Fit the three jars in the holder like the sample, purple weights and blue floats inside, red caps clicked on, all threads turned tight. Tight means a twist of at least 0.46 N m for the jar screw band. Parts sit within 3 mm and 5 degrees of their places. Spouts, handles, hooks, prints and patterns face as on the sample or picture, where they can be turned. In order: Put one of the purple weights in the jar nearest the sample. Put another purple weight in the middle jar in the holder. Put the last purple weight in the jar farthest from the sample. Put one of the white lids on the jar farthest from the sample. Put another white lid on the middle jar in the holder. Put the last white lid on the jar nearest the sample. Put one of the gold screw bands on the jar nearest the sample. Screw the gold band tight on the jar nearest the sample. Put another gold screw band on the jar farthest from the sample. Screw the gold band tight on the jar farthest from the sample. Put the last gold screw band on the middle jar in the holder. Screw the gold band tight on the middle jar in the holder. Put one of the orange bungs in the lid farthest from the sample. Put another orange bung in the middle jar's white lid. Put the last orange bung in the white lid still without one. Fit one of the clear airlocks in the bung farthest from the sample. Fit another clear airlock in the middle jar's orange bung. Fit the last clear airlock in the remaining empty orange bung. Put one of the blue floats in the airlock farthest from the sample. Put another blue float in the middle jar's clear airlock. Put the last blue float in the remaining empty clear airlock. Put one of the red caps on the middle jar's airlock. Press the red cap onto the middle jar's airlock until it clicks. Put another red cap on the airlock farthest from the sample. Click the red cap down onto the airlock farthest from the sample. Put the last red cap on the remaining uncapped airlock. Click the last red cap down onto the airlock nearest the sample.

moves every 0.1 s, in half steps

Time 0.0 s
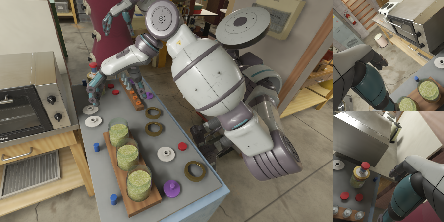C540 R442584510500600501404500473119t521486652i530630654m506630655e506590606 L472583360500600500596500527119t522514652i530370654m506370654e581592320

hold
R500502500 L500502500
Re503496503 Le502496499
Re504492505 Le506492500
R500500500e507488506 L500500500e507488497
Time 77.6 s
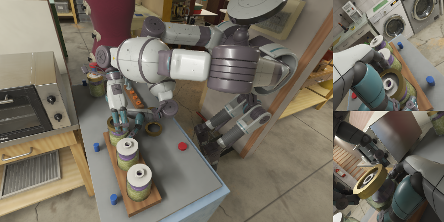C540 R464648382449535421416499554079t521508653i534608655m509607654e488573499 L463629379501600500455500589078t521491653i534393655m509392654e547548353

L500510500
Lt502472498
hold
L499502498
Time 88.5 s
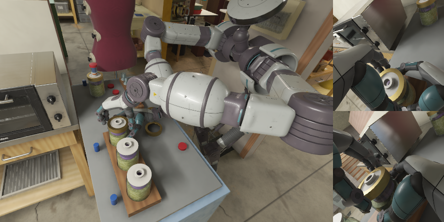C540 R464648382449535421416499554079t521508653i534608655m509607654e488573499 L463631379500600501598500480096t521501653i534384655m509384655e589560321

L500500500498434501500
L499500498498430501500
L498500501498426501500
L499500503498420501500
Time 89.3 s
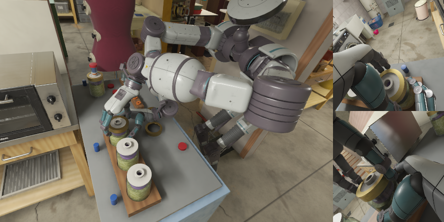C540 R464648382449535422416499554079t521508653i534608655m509608654e488573499 L463631379499600502556499583096t521501653i534384655m509384655e570556331

L499500503497392497500
L501500502497392497500e411482576
L501502502499392496500e419456586
L500496500499410496500t500496500i500503500m500503500e438448579
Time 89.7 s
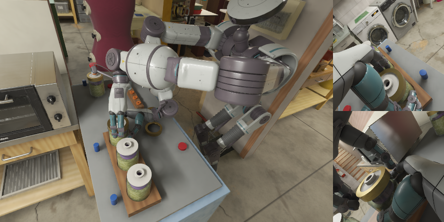C540 R464648382449535422416499554079t521508653i534608655m509608654e488573499 L463632379499600502479498598096t521501653i534384655m509384655e552551347

L498494501497446497500t500494500i500505500m500504500
L502498499499476496500i500505500m500505500
Lt500494500i500505500m500505500
Lt500495500i500505500m500505500
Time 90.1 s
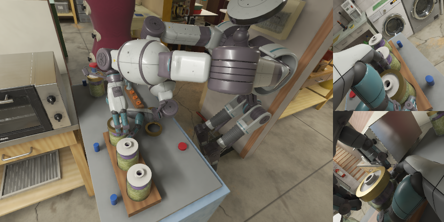C540 R464648382449535422416499554079t521508653i534608655m509608654e488573499 L463631379500600501455499589086t522495653i534389655m509389655e547549352

Lt500499500i500505500m500505500
L500500500i500505500m500505499
Lt500495500i500502500m500502499
L500500500500518500500t500481500i500507500m500507499e507488497
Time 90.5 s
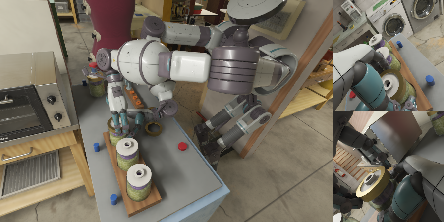C540 R464648382449535421416499554079t521508653i534608655m509608654e488573499 L463632379500600501455499589082t522495653i534393655m509393654e547549353

L500500500500558500500t501468498i499513500m500512498
L500500500500588500500t502464496i499516499m500516497e554480456
L502500499501596502500t502464496i499518499m500518497
L501502497501598502500e574492440
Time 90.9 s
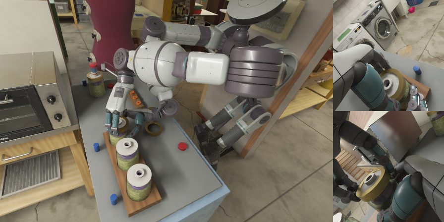C540 R464648382449535422416499555079t521508653i534608655m509607654e488573499 L463632379501600501517499598078t522492653i534394655m509393654e557545345

L501502497501600502500
L502502499501600502500
L502502499501598502500e590548426
L501502497501596502500
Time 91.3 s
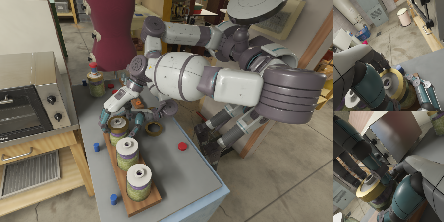C540 R464648382449535422416499555079t521508653i534608655m509607654e488573498 L463632379501600499573500568078t522492653i534394655m509393654e574549331

L501502497503592501500
L502502499503586501500e564530461
L502502499503578501500
L499502498503570501500
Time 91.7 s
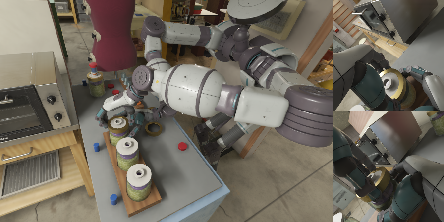C540 R464648382449535422416499555079t521508653i534608655m509607654e488573498 L463632379500600499600500504078t522492653i534394655m509393654e586556323

L499502498503566501500e523518487
L501502497503564501500
L499502498502562499500
L497502499504562499500e493552492
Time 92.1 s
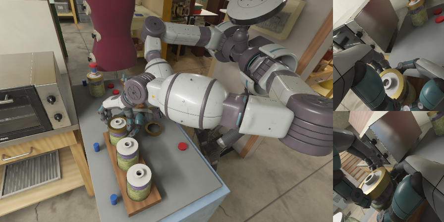C540 R464648382449535422416499555079t521508653i534608655m509607654e488573499 L463632379499600499591500458078t522492653i534394655m509393654e589561321

L500502500504564499500
L499502498502566499500
L500502500502570499500
L500502500502576499500
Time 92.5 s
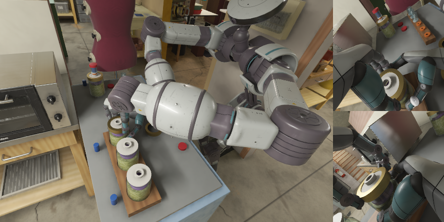C540 R464648382449535422416499555079t521508653i534607655m509607654e488573498 L463632379499600500559500419078t524492653i534394655m509393654e584571321

L500502500502582499500e440526527
L500500500502562499500
L498500501502528499500
Ri499488499m500490500 Lt492465495m501515498
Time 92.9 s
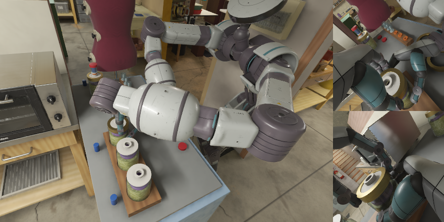C540 R464648382447535423417499556079t522507653i534606654m509606653e489573497 L462632379499600500529501404077t530491654i533393655m508395654e575575325

Lt490465495
hold
Lt489465495
hold
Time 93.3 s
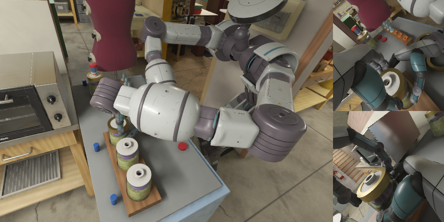C540 R464648382447535423418499557079t522507653i533607654m509607654e489573497 L463632379499600500530501405077t529491654i533393655m508394655e575575325

Lt488466495
Rt500519499i499491500m500493500
Rt500504500i500498500m500498500 Lt487466495
R500498500t500499500i500501500m500501500
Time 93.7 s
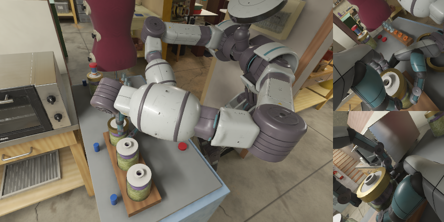C540 R464648382446535423418499557081t523506653i533607654m509607654e489573497 L463632379499600500530501405077t526491653i533393655m508394655e575575325

hold
R501500502t499500500i500501500m500501500
Ri500501500m500501500 L499500503
R501500502t500497500i500503500m500504500
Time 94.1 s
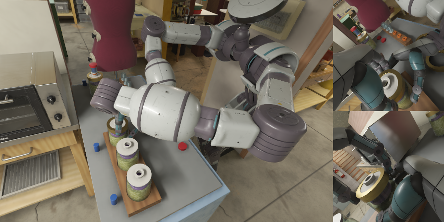C540 R464648382448535422416499555084t522505653i533610654m508609653e489572498 L463632379499600501529501404078t516492653i534395655m509393655e575575325

R505496509t500494500i500508501m501508501 Lt500465496i499516499
R513492518t499491500i501511501m501512501
R518486532i501508501m500508501 Lt502465496m500518497
R523484538t499497500i500502500
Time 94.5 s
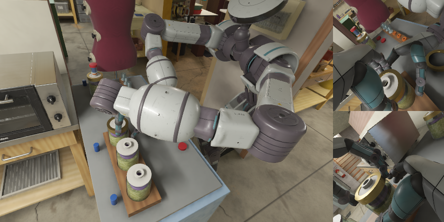C540 R467646386449535422416499554103t522496653i534621655m509620655e488571501 L463632379499600501528501404078t516492653i535395655m510393655e575575325

R527482543
R527482543 L498500501500496500500t502477499i499510500m499512499
R524484536 L498500501500484500500t500495500i500502500m500503500
R518486532502500499500 L498500501500478500500t500501500i500499500m500499500
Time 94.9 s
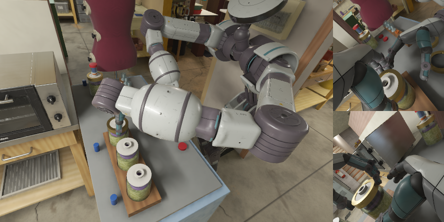C540 R473642396449535421416499554103t521496653i533620655m509620655e487567508 L463632379499600501535501406080t516493653i535394655m510392655e576575325

R508482533509500495500e498466529 L500500500500484500500
R498474539517500489500 Li499499500m499500500
R493464550524500485500 Lt501500500i499499500m499500500
R493460556527500481500 Lt501503500i499496500m499497500
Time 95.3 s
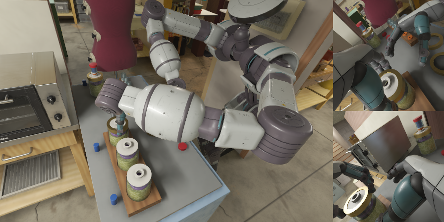C540 R473636406452550427416499554103t521496653i533620655m509620655e487557517 L463632379499600501539501408083t516494653i535392655m510390655e577575324

R495456560529500481500e515420563 Lt503507500i499491500m499493500
R495456560531500480500 L500494500t504510500i499488499m499490499
R494454558531500480500 L500474500t504507501i499492500m500493500
R494456558531500480500 L505458509i500497500m500497500
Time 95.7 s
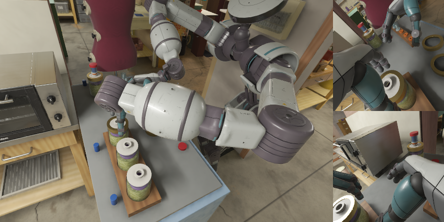C540 R472629418460568439416500554103t521496653i533620655m509620655e490541531 L463630379499600501539501408102t520503653i534381654m509381654e578574324

R495458560532500482500 L520452531t501500500e507472497
R495458560530500482500e529440549 L536464555t501499500m500501500
R495456560529500481500 L550488575
R492456559531500480500 L557514588499500498500
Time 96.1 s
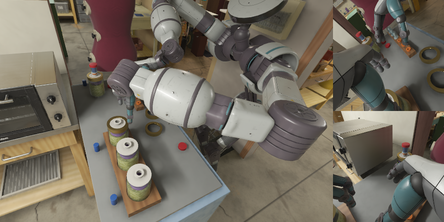C540 R472619433472586458416500554103t521496653i533620655m509620655e496529542 L472623392499600500539501408102t521503653i534381655m509381655e581569323

R492460559531500480500e511490547 L557538588499500498500
R491460557531500480500e506500545 L551548585
R490462559531500480500 L551554583
R491462557530500482500 L553554585
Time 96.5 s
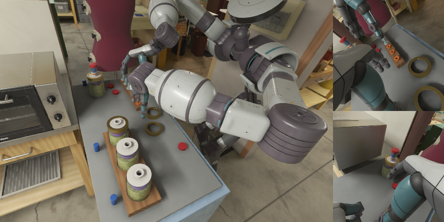C540 R471611447486597478416500554103t521496653i533620655m509620655e499526552 L483633411499600500539500408102t521503653i534381655m509381655e582571322

R493460556530500482500e512486510 L555552584e493506503
R494466553530500482500e517474511 L552550581e487502505
R493476550526500484500 L547548574e482504509
R493486539519500488500 L541546564e480508510
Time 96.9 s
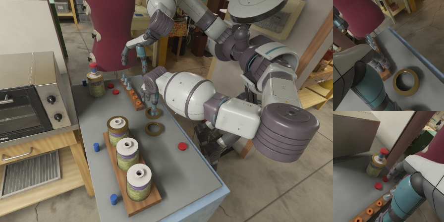C540 R470604459498600498416500554103t521496653i533620655m509620655e503521555 L494644428499600500539500408102t521503653i534381655m509381655e579572323

R494494519511500494500 L531540548e482510509
R498498505 L521530533e486508508
L510516515
hold
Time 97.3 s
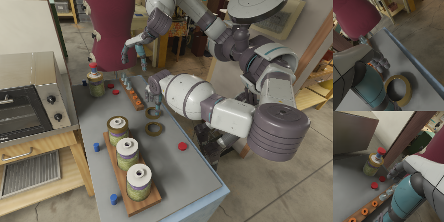C540 R470604461500600500416500554103t521496653i533620655m509620655e503520556 L497649434499600500539500408102t521503653i534381655m509381655e576573325

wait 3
L500500500
hold
R498500501
hold
hold
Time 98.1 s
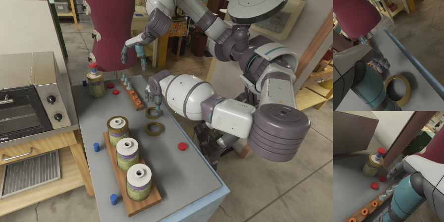C540 R470604461500600500416500554103t521496653i533620655m509620655e503520556 L497649434499600500539501408102t521503653i534381655m509381655e577573325

L500514500
L500530500
L502538499
L502538499t500499500i500501500m500501500
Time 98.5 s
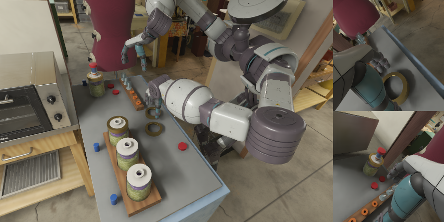C540 R469604461500600500416500554103t521496653i533620655m509620655e503520556 L498656434500600500539500408102t521503653i534381655m509381655e576576325

L500532500t500496500i500504500m500505500e496512501
L501524502i500504500e496504501
Lt500496500i500504500m500505500
L500504500t500496500i500504500m500505500
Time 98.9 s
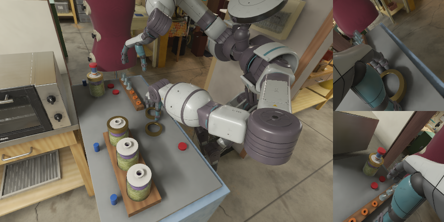C540 R470604461500600500416500554103t521496653i533620655m509620655e503520556 L498660434499600501539501408093t521499653i534385655m509386655e575578325

Lt500496500i500504500m500505500
Lt500496500i500504500m500505500
Lt500496500i500504500m500505500
Lt500496500i500505500m500505500
Lt500501500i500505500m500500499
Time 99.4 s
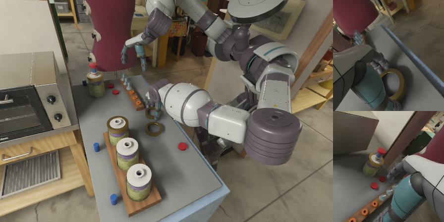C540 R470604461500600500416500554103t521496653i533620655m509620655e503520556 L498660434499600500539501408082t522494653i534391655m509392655e575578325

Lt499500500i499500500m500501500
Lt500490500i499503500m500504499
Lt501478499i499508500m500510499
Lt502472498i499512500m500513498
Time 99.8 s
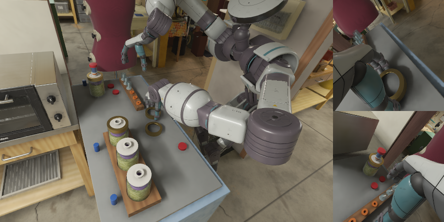C540 R470604461500600500416500554103t521496653i533620655m509620655e503520556 L498660434499600500539501408080t521493653i533392655m509393654e575577325

hold
Lt501473498i499515499m500515498
hold
L500498500
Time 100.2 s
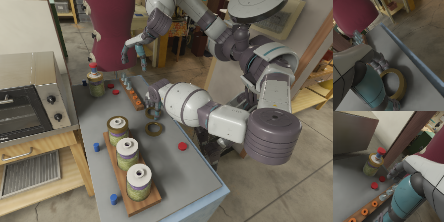C540 R470604461500600500416500554103t521496653i533620655m509620655e503520556 L498660434499600500539501408078t522492653i533393655m509394654e575577325

L500486500
L500470500
L497450499500498500500
L490436495500496500500e506468500
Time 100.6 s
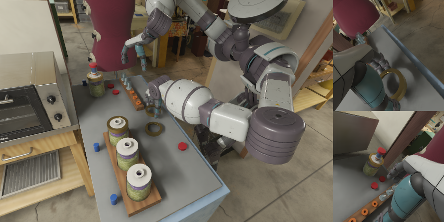C540 R469604461500600500416500554103t521496653i533620655m509620655e503520556 L497654434499600500540501408078t522492653i533393654m509394654e576575325

L459438481500488500500e501468502
L428450467500478500500e490478508
L411462457499472498500e486480508
R500500496502500499500 L405460452500470500500e482478513
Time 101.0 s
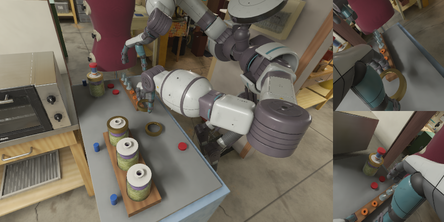C540 R470604461500600500416500554103t521496653i533620655m509620655e503520556 L487643429500600500550500413078t522492653i534393654m509394654e575570326

R517506487506492498500 L408462449500468500500e483478513
R534508472507484497500 L409462447500466500500e483478513
R552512457511476494500 L415460444499464503500e484470515
R562516449512470493500 L419458443499462503500
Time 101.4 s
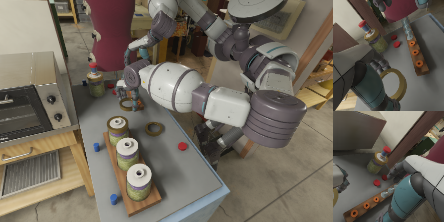C540 R476606455502600506410499544103t521496653i533620655m509620655e503519550 L465634417501600501572500430078t522492653i534393654m509394654e571564329

R564518444515468494500 L424458439499462503500
R561518441517468494500 L432458438498462501500e490472512
R558520440517468494500 L441458439498462501500e495468510
R558518440516468496500 L447464439499462503500e495470510
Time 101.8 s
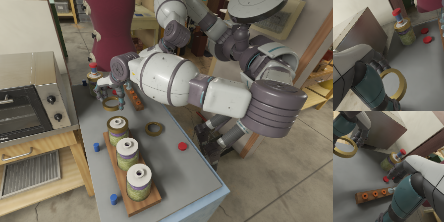C540 R490610443503598519402499521103t521496653i533620655m509620655e502518535 L450624403501600501588500453078t522492653i534393654m509394654e569559331

R556516438516466496500 L455474438499462503500
R553518437516466498500e494516427 L463484437496462501500
R549520437516468498500e488532428 L472494438496462501500
R544520436515468501500e495526425 L479498438499462503500
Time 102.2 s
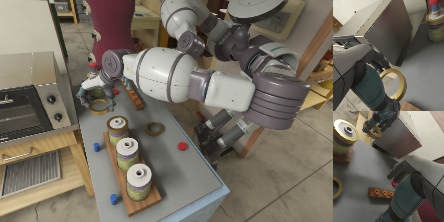C540 R500613432499595530400499499103t521496653i533620655m509620655e501521518 L442620391501600501597500477078t521492653i534393654m509394654e569554333

R542520435515466501500e507512423 L486500435498462501500
R544518434516466503500 L497498435498464501500
R542520435517468504500 L506498438498464501500
R537520435515468505500 L512498436498462501500e521486492
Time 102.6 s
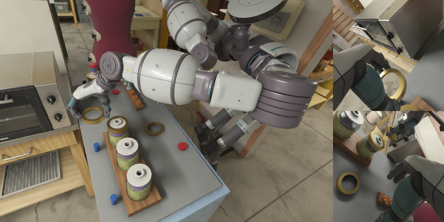C540 R508617419489591541403500474103t521496653i533620655m509620655e504523501 L440620378500600501600500504078t521492653i534393654m509394654e572553331

R533520434515466505500e504534432 L518498435498462501500
R530520433513466506500e489564438 L527498436498462501500
R526520433514466508500e486578439 L534498436498464501500
R523520431514468510500e489578442 L541500433499464498500
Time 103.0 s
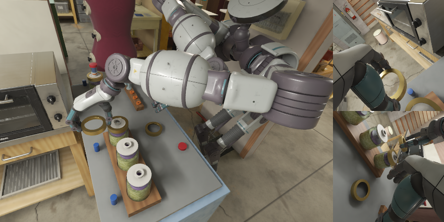C540 R515621402472584547414500448103t521496653i533620655m509620655e504534486 L446619362499600500593500536078t521492653i534393654m509394654e578550328

R523520431512468510500e494576445 L549496432499462498500
R521520432512466510500e497576448 L558498433500462500500
R517520432511466513500e499572453 L567496434498464501500
R513520431509466514500e505572456 L575498433499464498500e558532467
